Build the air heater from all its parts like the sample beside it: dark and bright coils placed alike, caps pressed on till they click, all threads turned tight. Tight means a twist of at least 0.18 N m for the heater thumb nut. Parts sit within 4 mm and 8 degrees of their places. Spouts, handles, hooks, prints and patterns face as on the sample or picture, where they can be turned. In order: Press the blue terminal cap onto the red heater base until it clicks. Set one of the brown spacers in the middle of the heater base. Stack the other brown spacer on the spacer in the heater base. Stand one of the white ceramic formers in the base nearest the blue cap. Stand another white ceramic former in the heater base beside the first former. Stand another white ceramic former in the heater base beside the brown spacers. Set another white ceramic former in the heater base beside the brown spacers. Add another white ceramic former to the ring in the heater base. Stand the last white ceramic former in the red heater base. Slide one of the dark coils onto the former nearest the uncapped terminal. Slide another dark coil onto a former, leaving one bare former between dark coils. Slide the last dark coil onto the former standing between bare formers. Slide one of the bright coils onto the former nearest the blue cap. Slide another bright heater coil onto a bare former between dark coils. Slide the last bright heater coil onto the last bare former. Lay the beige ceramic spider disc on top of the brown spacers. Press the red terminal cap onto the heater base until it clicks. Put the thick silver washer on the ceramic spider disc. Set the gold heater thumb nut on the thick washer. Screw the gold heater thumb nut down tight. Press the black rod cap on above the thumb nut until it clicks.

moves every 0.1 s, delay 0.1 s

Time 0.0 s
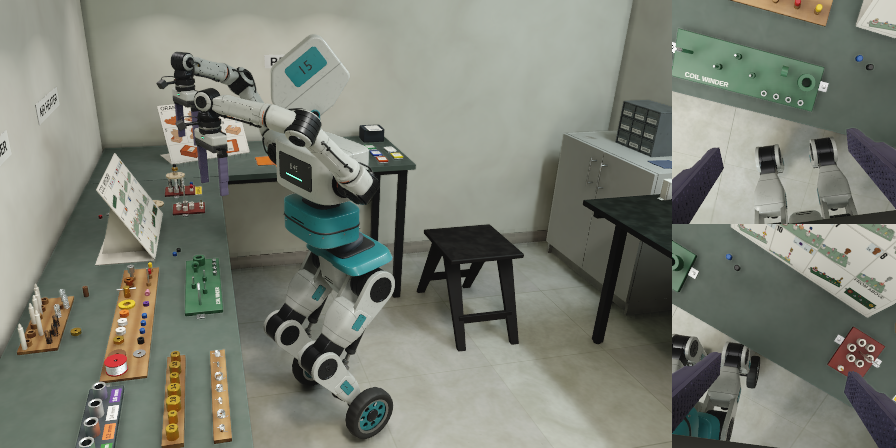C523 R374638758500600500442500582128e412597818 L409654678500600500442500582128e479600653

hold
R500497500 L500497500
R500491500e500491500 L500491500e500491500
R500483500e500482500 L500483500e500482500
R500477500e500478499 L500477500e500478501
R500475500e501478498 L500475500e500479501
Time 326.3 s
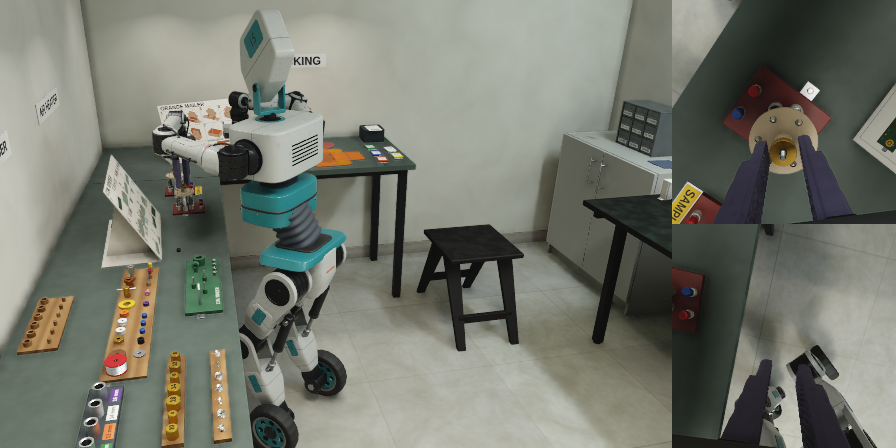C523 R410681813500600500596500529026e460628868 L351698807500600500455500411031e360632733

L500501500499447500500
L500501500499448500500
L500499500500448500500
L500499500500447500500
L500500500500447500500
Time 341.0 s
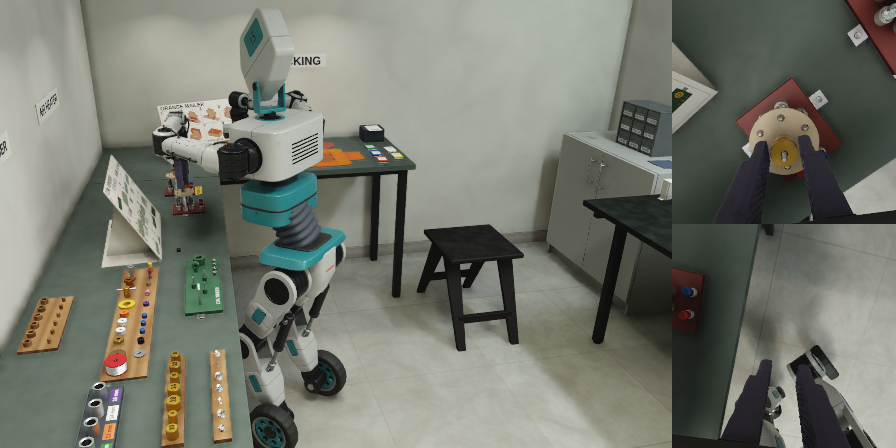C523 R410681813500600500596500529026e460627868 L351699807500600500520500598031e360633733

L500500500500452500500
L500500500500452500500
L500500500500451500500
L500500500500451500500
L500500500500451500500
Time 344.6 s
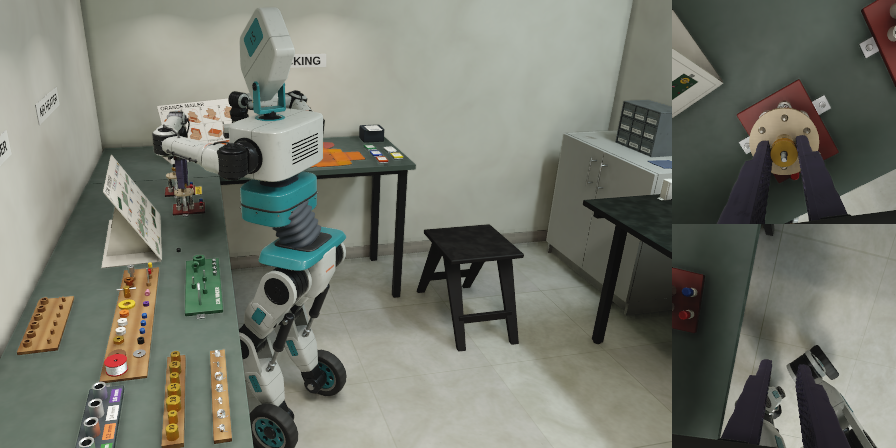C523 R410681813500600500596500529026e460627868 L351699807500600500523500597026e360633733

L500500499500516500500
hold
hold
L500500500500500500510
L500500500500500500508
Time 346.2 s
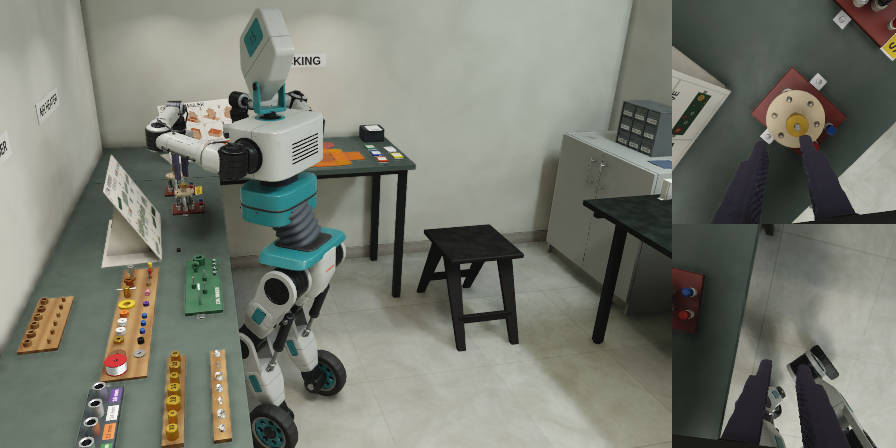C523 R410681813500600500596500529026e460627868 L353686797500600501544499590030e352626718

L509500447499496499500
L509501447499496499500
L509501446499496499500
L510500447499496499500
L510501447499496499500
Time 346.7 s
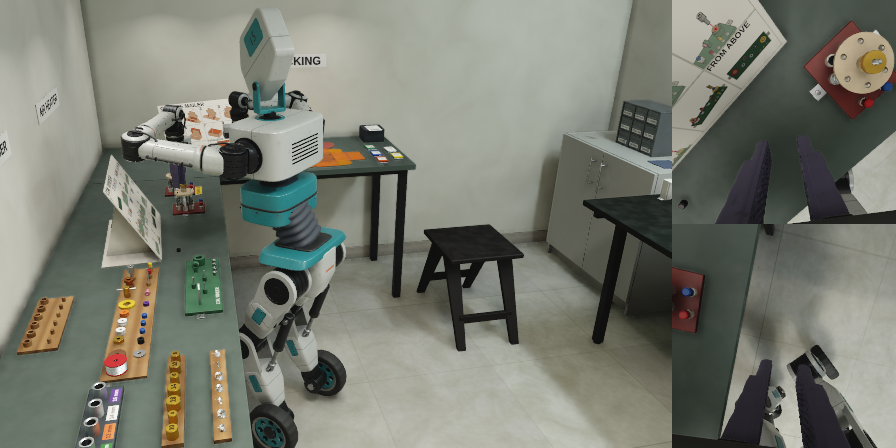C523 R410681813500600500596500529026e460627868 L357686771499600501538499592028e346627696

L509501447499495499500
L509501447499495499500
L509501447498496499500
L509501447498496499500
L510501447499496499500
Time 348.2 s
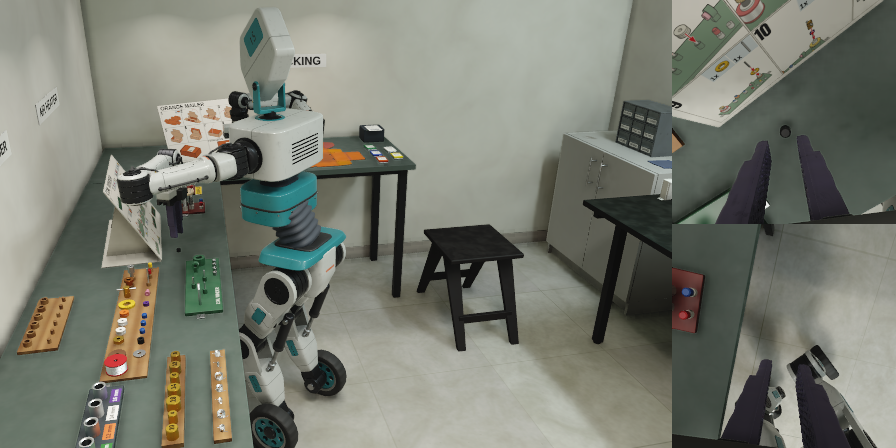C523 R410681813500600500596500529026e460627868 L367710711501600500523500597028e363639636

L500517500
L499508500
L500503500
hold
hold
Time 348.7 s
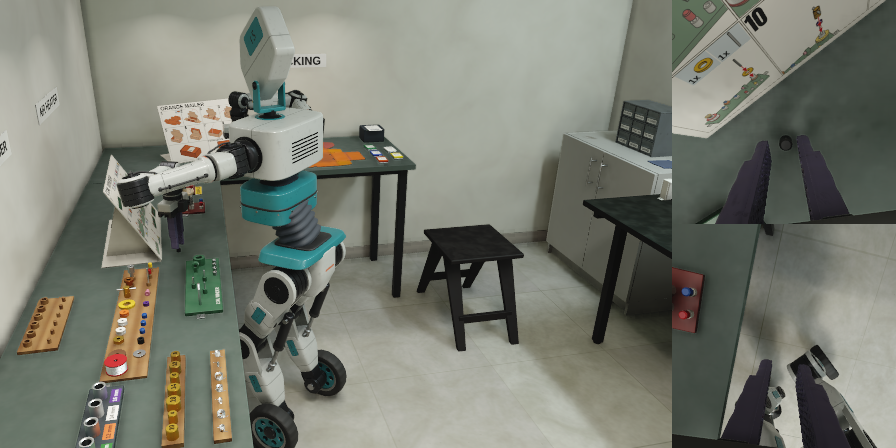C523 R410681813500600500596500529026e460627868 L367718711501600500523500597028e363641637

L500503501
L500507502
L500509501
L500509500
L500506500
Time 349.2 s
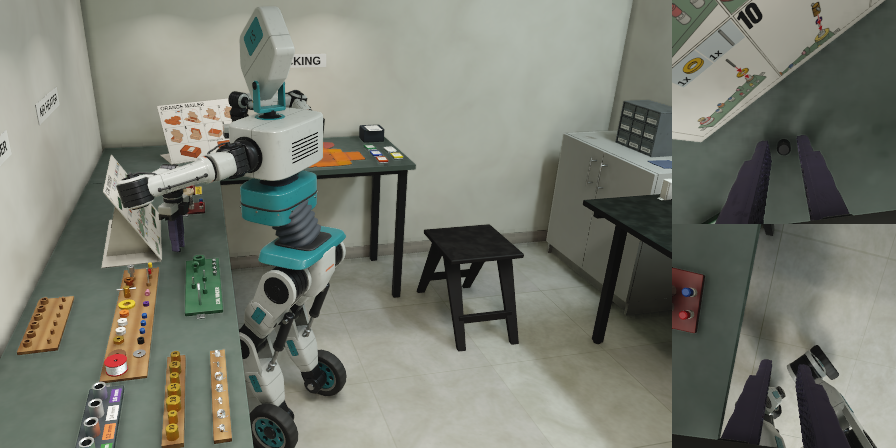C523 R410681813500600500596500529026e460627868 L367721712500600500523500597028e363642637

L500503500
L500502500
hold
hold
L500500500500500500472
hold
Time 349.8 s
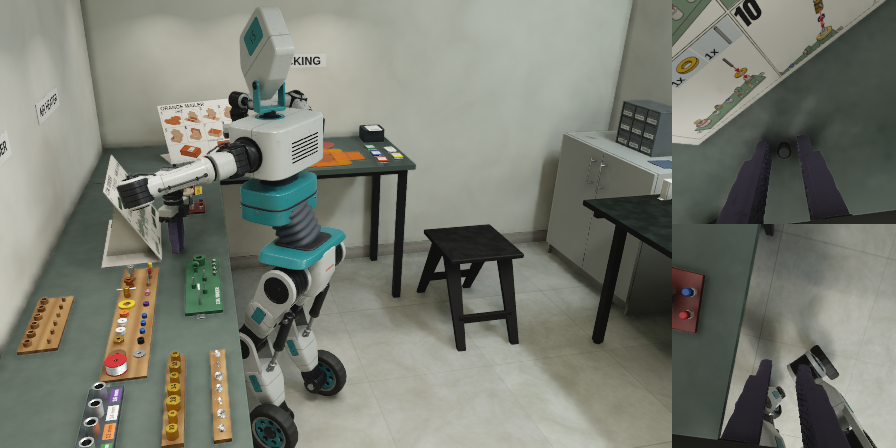C523 R410681813500600500596500529026e460627868 L367723712500600500523500597028e363643638

hold
hold
hold
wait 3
L500493500
L500485500
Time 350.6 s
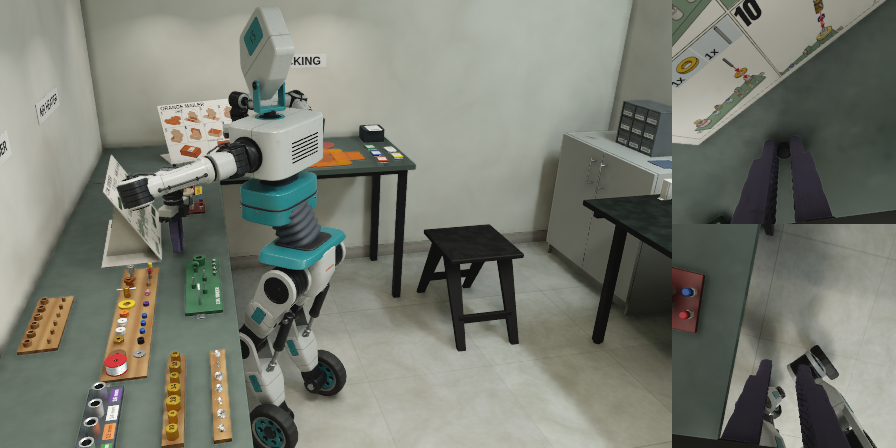C523 R410681813500600500596500529026e460627868 L367723711501600500523500597013e363642638

L500473500
L500463500
L500457500
L500454502
Re500500500 L499455510e490484512
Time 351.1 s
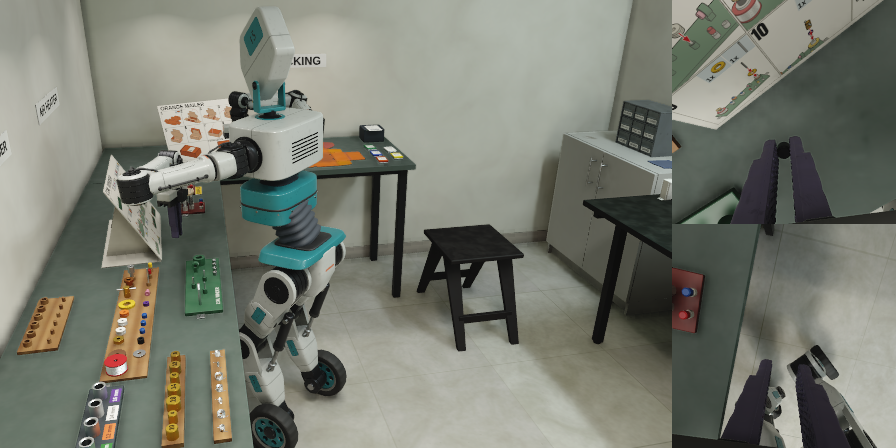C523 R410681813500600500596500529026e460627868 L367704712500600500523500597013e363636637

L497459519e483483522
L494470533
L492482545
L491491551
L491495552
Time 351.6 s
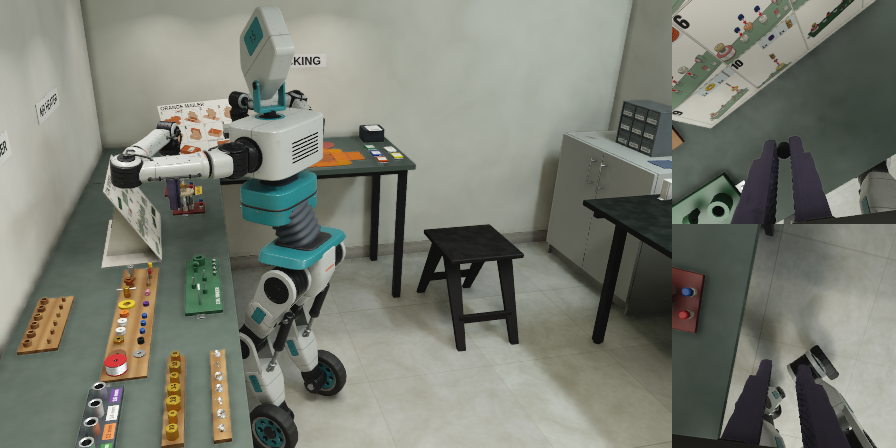C523 R410681813500600500596500529026e460627868 L364687728501600499523501597013e350630659

L491496552
L491496552
L491497552e494494547
L490497552e498493546
L490497552
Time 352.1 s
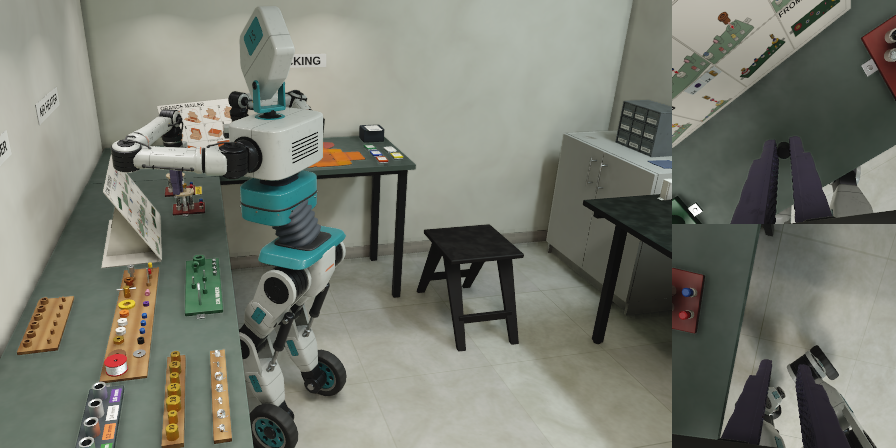C523 R410681813500600500596500529026e460627868 L360685754501600499523501597013e345628682

L490497552
L490496553
L490496553
L490496552
L490497551
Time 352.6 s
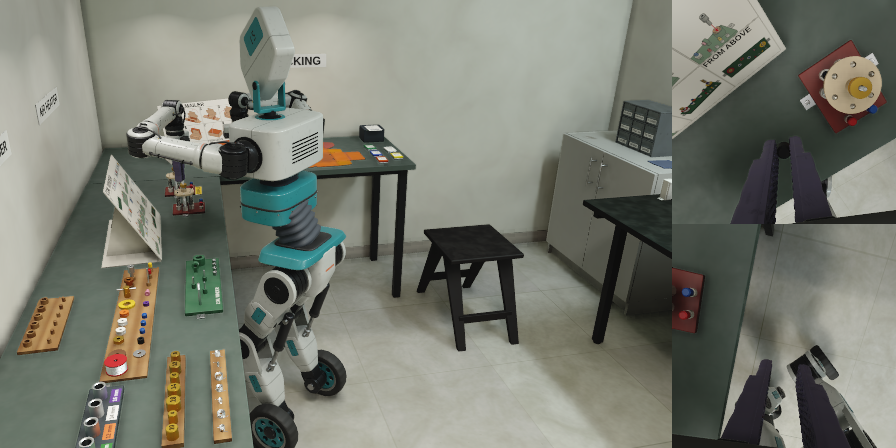C523 R410681813500600500596500529026e460627868 L355683783501600499523501597013e349626710

L490497548
L491499542
L493504527
L495508512
L497507503
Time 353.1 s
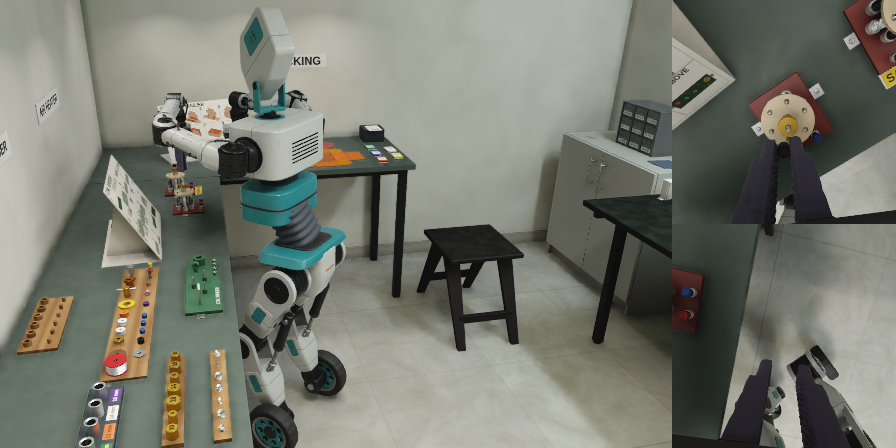C523 R410681813500600500596500529026e460627868 L352682806501600499523501597013e361624733

L498504501
hold
hold
hold
L500505500
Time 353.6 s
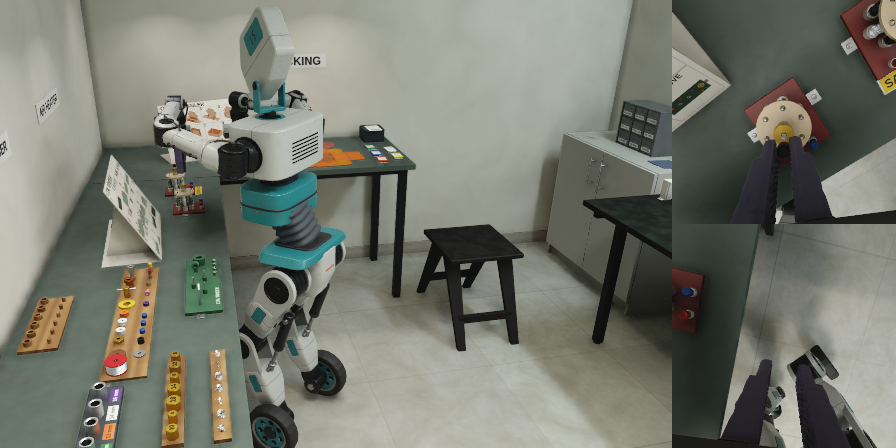C523 R410681813500600500596500529026e460627868 L351684808500600500523500597013e362625734

L500510500
L500515499
L500518499
L500515500
L501509500
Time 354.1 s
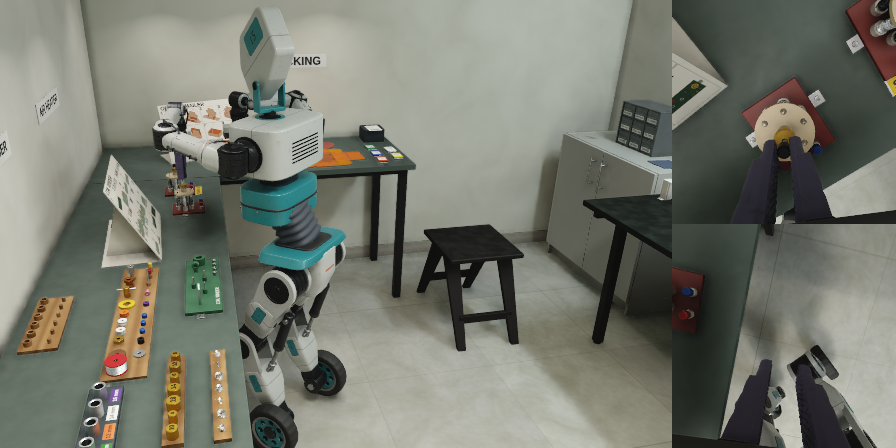C523 R410681813500600500596500529026e460627868 L351691807500600500523500597013e361629733

L501506500
L500506500
L500507500
L500506500
L500507500
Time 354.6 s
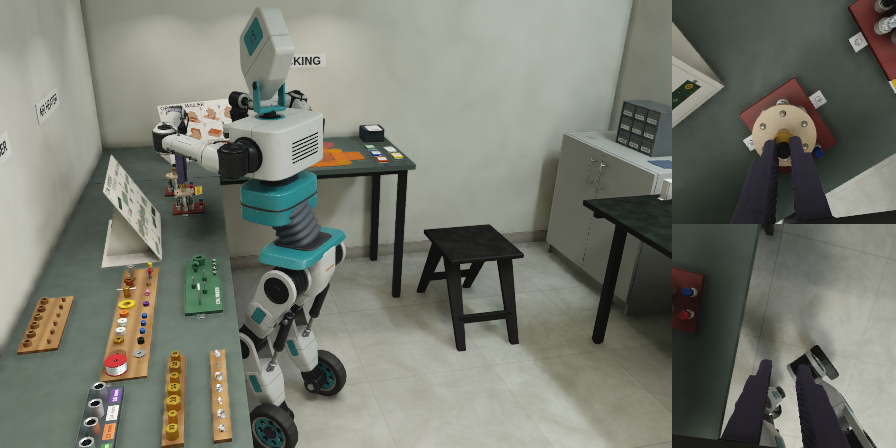C523 R410681813500600500596500529026e460627868 L351694807500600500523500597013e360631733

L500509500500500500500
hold
hold
L500506500
L500504500
L500502500
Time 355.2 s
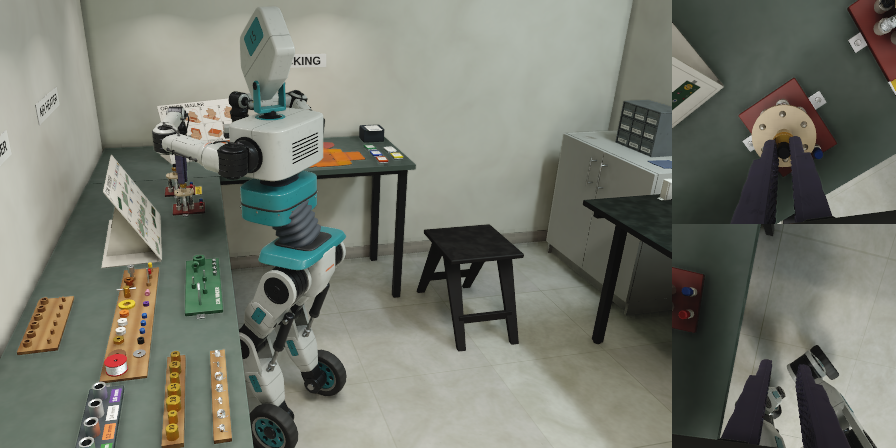C523 R410681813500600500596500529026e460627868 L351694807500600500523500597013e360631733

L500501500
L500500500
L500500500500500500510
L500500500500500500508
hold
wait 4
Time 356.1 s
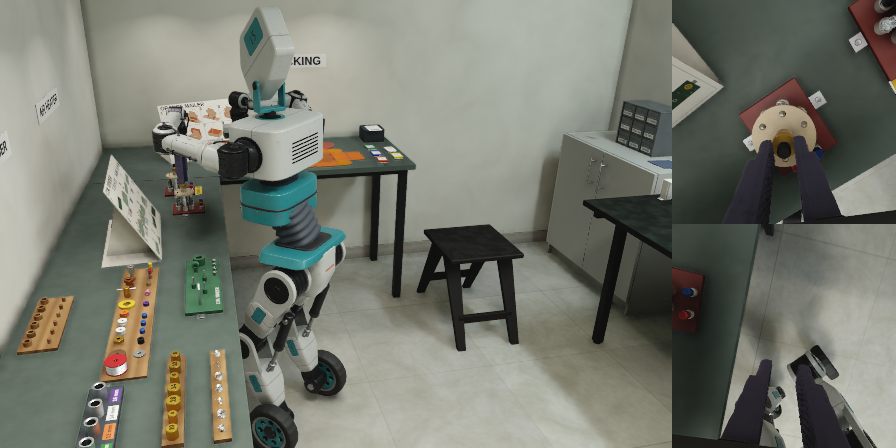C523 R410681813500600500596500529026e460627868 L351694807500600500523500597021e360631733

hold
L500495500
L500488499
L502478499
L505471497500500500524
L515469491
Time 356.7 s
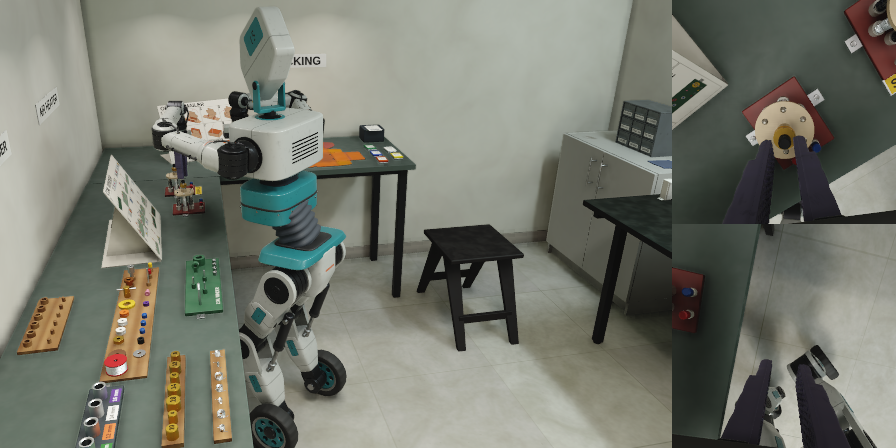C523 R410681813500600500596500529026e460627868 L352687807500600500523500597021e360628733

L523470484
L526474482
L524480483
L518487488
L511493493
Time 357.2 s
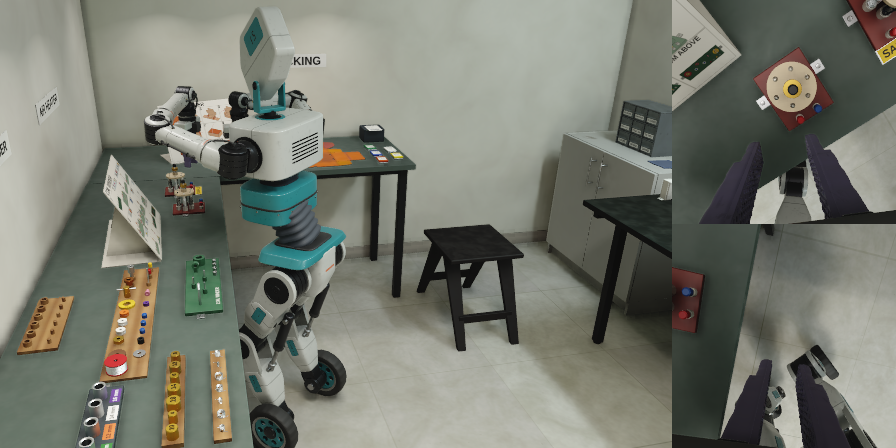C523 R410681813500600500596500529026e460627868 L364673799500600501523500597045e357620726

L505496496
hold
hold
hold
hold
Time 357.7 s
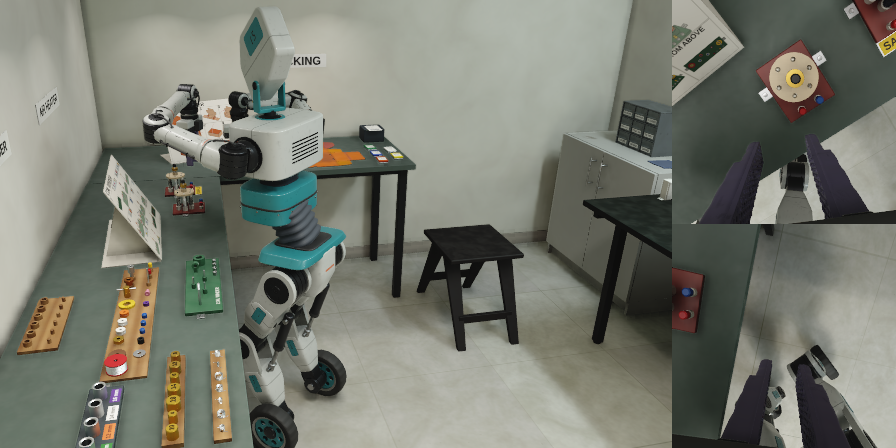C523 R410681813500600500596500529026e460627868 L366671797500600500523500597045e356619724

hold
hold
hold
hold
hold
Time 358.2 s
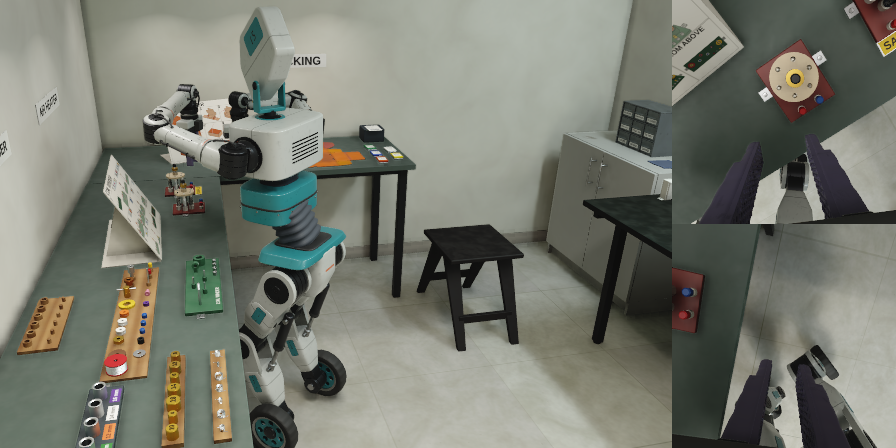C523 R410681813500600500596500529026e460627868 L366672797500600500523500597045e356619724

done
